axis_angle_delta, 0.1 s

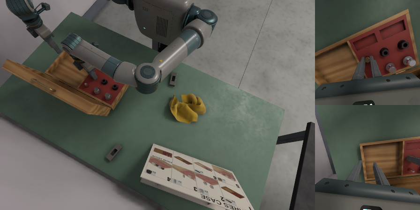R 482 -419 127, 0 0 -100, 26 97 0, 44. L 505 -193 54, 0 0 -100, 26 97 0, 20. Base. Camera 773 308 900, -32 -12 -94, -46 89 4

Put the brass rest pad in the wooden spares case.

right position: 0.0 0.0 0.0
left position: -0.1 0.0 -0.1; rotation: 0.70 0.71 -0.10 0.2; gripper: 3.9
base: 0.0 0.0 0.0
